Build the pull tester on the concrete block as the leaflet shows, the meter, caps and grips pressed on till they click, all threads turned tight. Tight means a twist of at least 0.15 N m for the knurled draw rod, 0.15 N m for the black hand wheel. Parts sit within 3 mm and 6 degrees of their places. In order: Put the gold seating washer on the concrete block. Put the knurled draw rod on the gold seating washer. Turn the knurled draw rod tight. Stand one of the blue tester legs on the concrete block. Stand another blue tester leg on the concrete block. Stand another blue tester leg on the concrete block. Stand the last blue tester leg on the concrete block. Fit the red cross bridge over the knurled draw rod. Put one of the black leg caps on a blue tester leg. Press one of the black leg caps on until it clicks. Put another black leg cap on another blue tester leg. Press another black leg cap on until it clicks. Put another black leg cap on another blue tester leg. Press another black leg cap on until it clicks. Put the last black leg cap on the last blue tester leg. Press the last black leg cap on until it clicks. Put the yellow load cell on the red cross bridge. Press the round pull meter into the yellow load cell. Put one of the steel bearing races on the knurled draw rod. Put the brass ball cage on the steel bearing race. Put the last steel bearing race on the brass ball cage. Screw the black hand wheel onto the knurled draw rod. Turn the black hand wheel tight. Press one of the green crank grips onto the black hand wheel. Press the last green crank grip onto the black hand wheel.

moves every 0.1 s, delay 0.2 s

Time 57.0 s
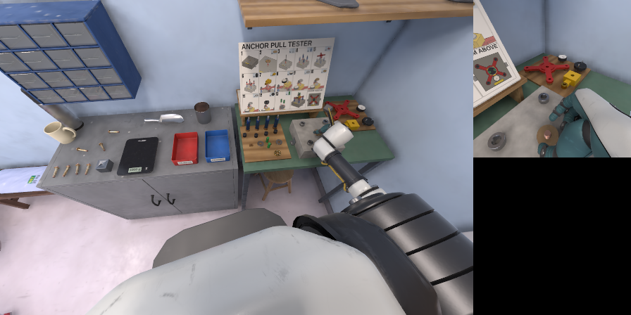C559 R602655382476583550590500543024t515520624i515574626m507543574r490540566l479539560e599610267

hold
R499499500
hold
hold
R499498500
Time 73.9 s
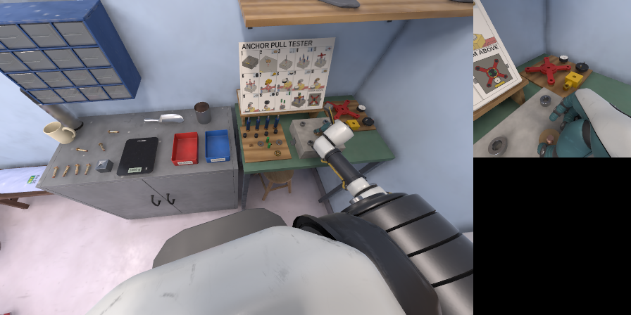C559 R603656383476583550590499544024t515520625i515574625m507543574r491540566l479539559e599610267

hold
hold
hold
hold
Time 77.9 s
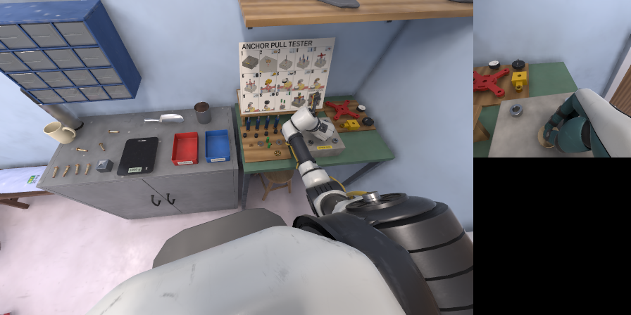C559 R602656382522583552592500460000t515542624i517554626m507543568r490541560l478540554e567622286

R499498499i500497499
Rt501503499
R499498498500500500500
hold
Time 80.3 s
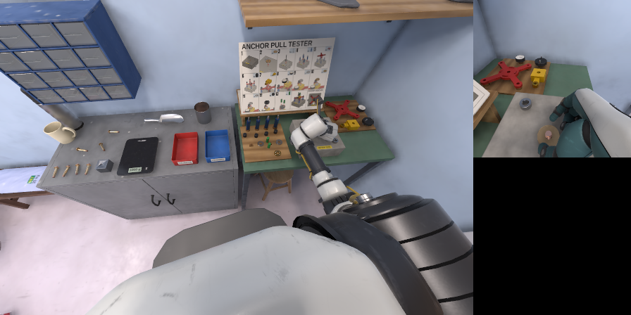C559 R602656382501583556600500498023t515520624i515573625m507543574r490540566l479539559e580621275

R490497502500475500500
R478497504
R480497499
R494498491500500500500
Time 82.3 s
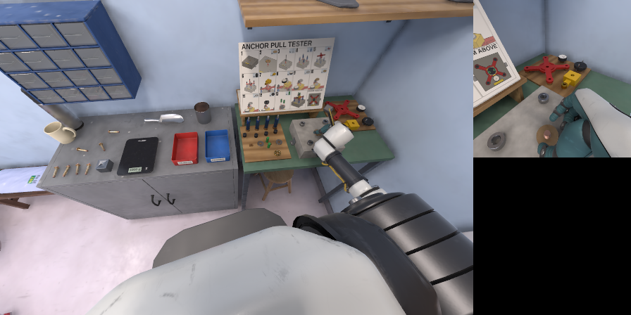C559 R602656382476583551590500544023t515520624i515573625m507543574r490540566l479539559e599610266

R501484500499500499500
R506473500496500498500
R516465500490499495500
R525460500483499492500
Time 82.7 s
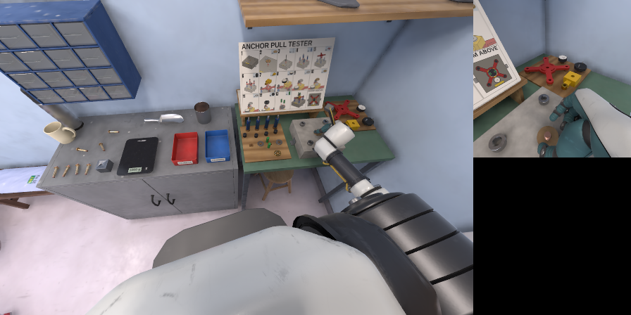C559 R603654382476583550590500543024t515520624i515574625m507543574r490540566l479539559e601608266

R531456500479499490500
R532454499478499489500
R533454497477499488500
R531456495478500489500
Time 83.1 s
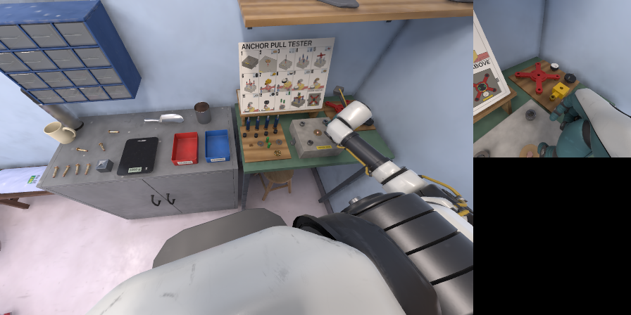C559 R612640381484593534590500544024t515520624i515574625m507543574r490540566l479539559e610594273

R526465495482501491500
R519475496487502494500
R510488497
hold
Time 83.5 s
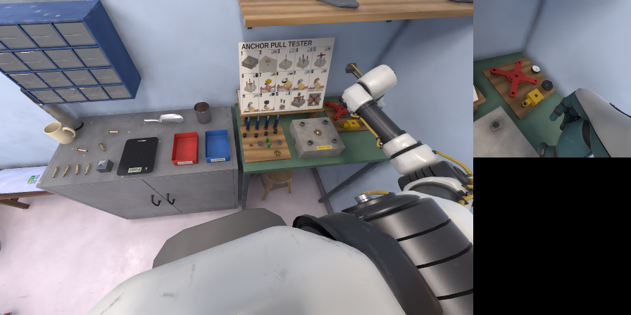C559 R625624379497600506589500545024t515520624i515574625m507543574r490540566l479539559e609588284

R500498499500500499500
R499498499500500499500
hold
R498499499
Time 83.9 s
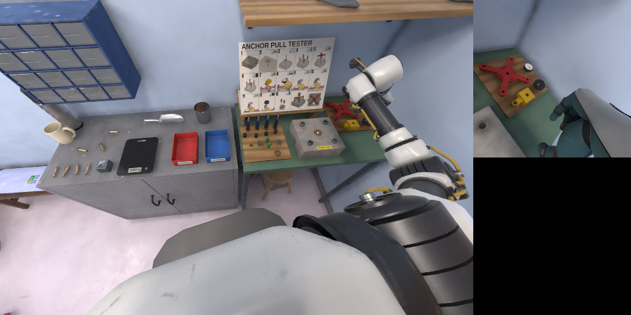C559 R628621378500600500590500544024t515520624i515574625m507543574r490540566l479539559e607589286

R495507493498499498500
R491517484496497496500
R485531472493495494500
R481539463491493493500
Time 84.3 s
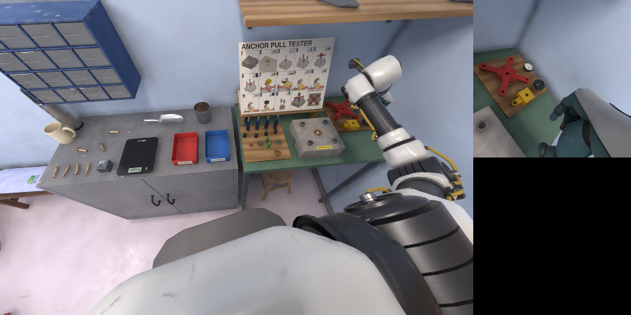C559 R627622378501600499590499544024t515520624i515574625m507543574r490540566l479539559e607590286

R478544455490492494500
R478544451490492495500
R480543449490493496500
R481543448490495498500
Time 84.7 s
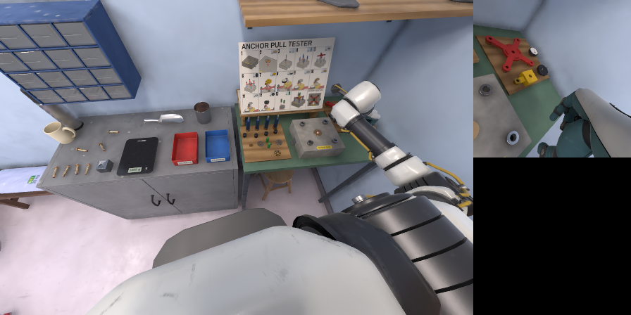C559 R621637364510599489586497552024t515520624i515574625m507543574r490540566l479539559e610592276

R483543446491496499500
R485543445492497501500
R489545445493499503500
R492546447495502505500
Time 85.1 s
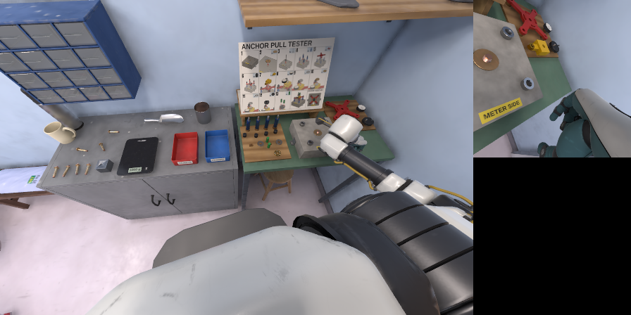C559 R614654344515596478581500558024t515520624i515574625m507543574r490540566l479539559e613594263

R496551451497506507500
R499555457499509508500
R500559464501511508500
R498560469503512508500
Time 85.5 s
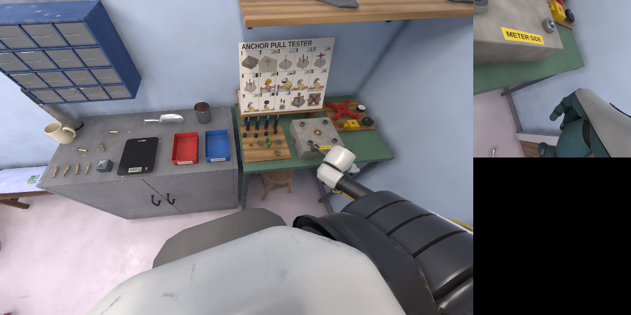C559 R611672323509595471582509557024t515520624i515574625m507543574r490540566l479539559e611598249

R493560473503513509500
R488561474503512509500
R481560477503511509500
R475559477503510509500
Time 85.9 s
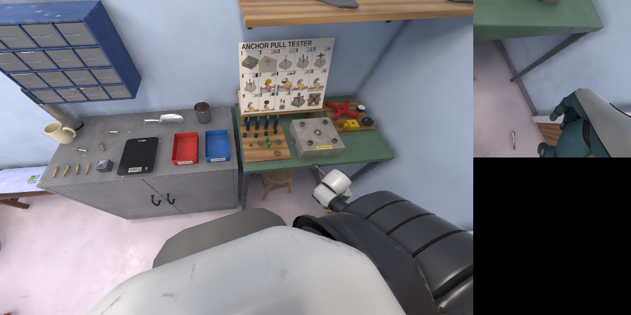C559 R610696310494596473588518543024t515520624i515574625m507543574r490540566l479539559e601609239

R467555478502510510500
R462552479501508510500
R462543483501506508500
R468532486501504506500
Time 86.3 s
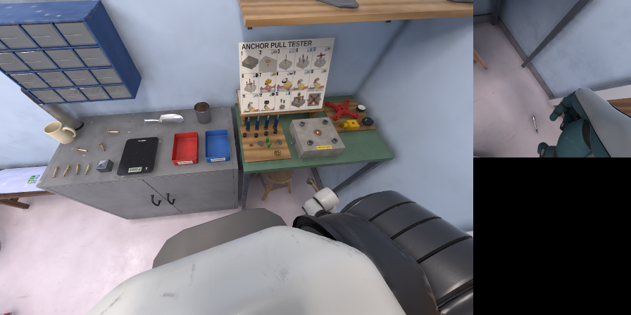C559 R601720301478595478591529531024t515520624i515574625m507543574r490540566l479539559e585621236

R480517492
R491506496500501502500
hold
R500498501
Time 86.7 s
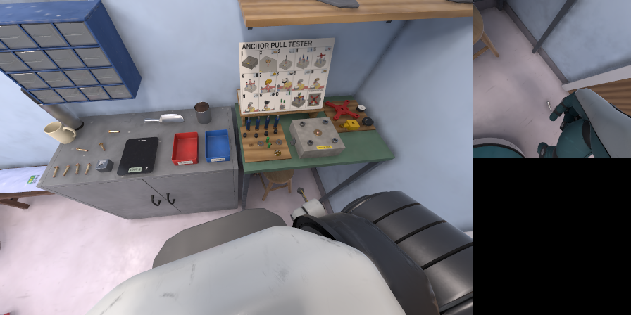C559 R589734295468593481589537526024t515520624i515574625m507543574r490540566l479539559e574627237

hold
hold
hold
B501497495
B502490486
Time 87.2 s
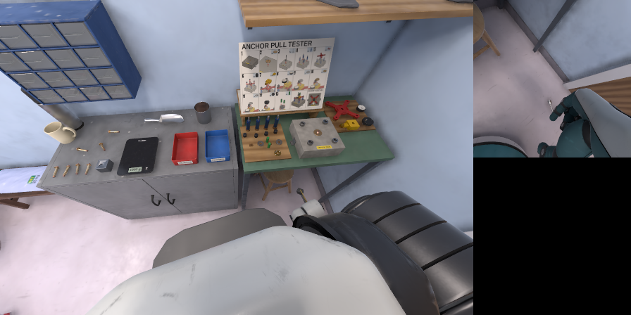C559 R588734295467592481589537526024t515520624i515574625m507543574r490540566l479539559e574627237

B504481473
B506472461
B508465449
B508458440
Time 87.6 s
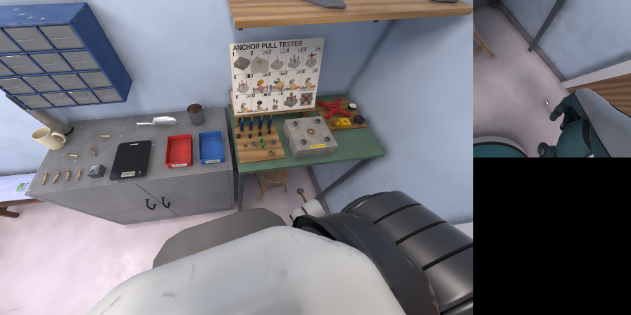C558 R589734295467593481589537526024t515520624i515574625m507543574r490540566l479539559e574627238

B509453432
B509448426
B510445421
B509443418
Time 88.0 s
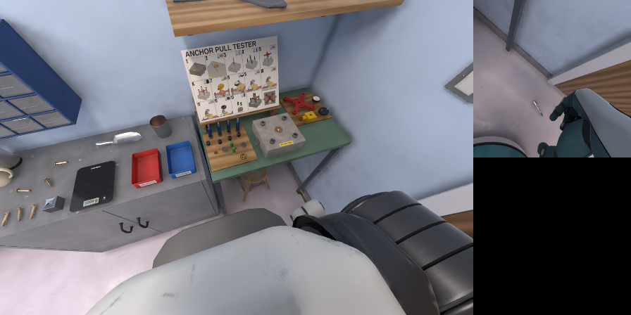C559 R589734295467592481589537526024t515520624i515574625m507543574r490540566l479539559e572627237

B509444418
B509444419
B510447423
B509451429
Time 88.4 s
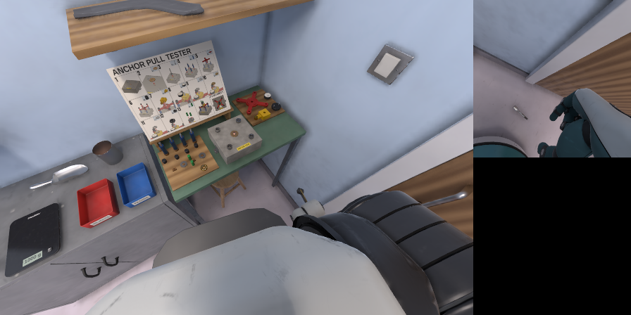C559 R588734295467592481589537525024t515520624i515574625m507543574r490540566l479539559e571627237

B508456437
B507462446
B506470457
B505478468
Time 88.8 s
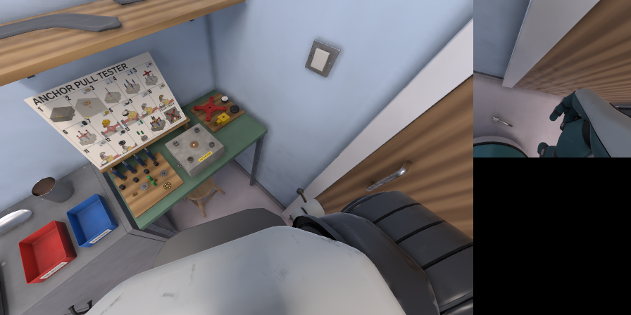C559 R588734294467592481589537525024t515520624i515574625m507543574r490540566l479539559e571627236

B503487480
hold
hold
hold
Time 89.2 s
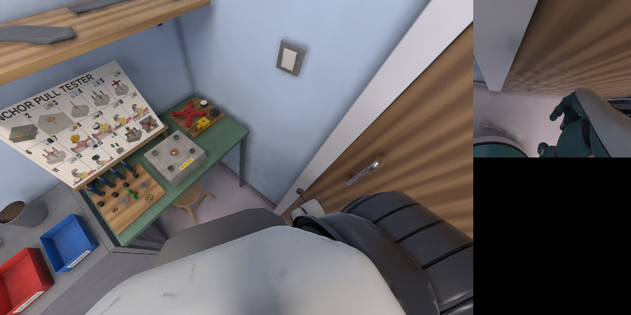C559 R587734294467592481589538526024t515520624i515574625m507543574r490540566l479539559e572627236

hold
hold
R500500501
R499500500
